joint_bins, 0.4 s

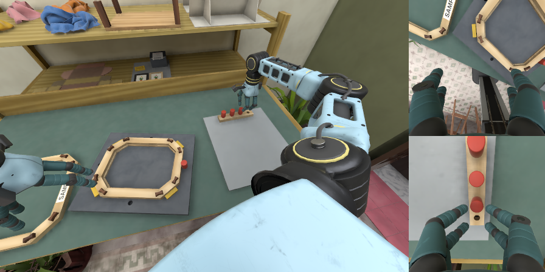R joints 56 79 -60 72 85 -85 15, 436 -575 940, 0 0 -100, 91 -41 0, 29, tips 19 -23 131, 19 23 131, -19 23 131, -19 -23 131. L joints 104 49 -86 120 -75 98 -18, 385 145 1102, 0 0 -100, 0 -100 0, 112, tips 19 66 131, 19 -66 131, -19 -66 131, -19 66 131. Torso joints 734. Base. Head -39 52. Camera 112 -49 1428, 48 -39 -79, -62 -78 0

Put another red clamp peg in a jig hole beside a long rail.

124 127 127 126 130 133 126 67 128 128 128 128 128 128 128 128 128 128 128 128 128 128 128 128 128 128 128 255 128 128 128 128 128 128 128 128 128 128 128 128 128 128 128 128 128 128
